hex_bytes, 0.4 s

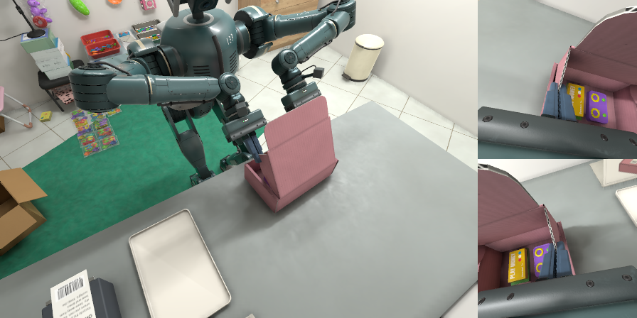R 47 515 398, 42 62 -66, -85 3 -52, 2. L 222 515 518, 46 63 -63, -80 -2 -60, 2. Base. Camera 661, -1 79 61, 100 2 0

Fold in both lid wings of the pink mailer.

6EA81381982CA3B7C2FFF6E27E98247BBA21818FFF800800800
